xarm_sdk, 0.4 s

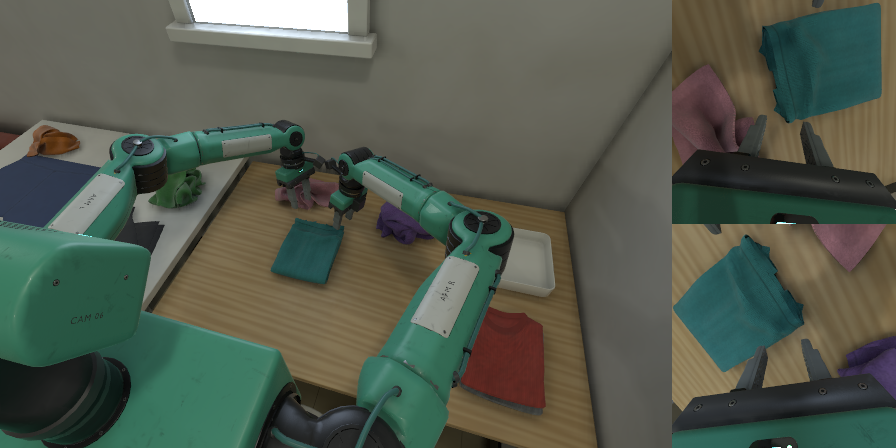R 675 -59 94, -9 18 -98, 91 -39 -16, 46. L 719 86 96, -22 -12 -97, -90 40 15, 46. Base. Camera 50 -264 871, 60 22 -77, 28 -96 -5
right.set_servo_cartesian([674.7, -59.1, 94.1, -171.0, -7.5, 65.3])
right.set_gripper_position(353)
left.set_servo_cartesian([719.3, 86.0, 95.9, 171.2, -11.5, -112.0])
left.set_gripper_position(353)
base.move(0.0, 0.0, 0.0)

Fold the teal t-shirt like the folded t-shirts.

right.set_servo_cartesian([621.2, -61.4, 99.3, -172.9, -8.3, 52.1])
left.set_servo_cartesian([713.7, 76.5, 101.3, 172.3, -11.7, -126.3])
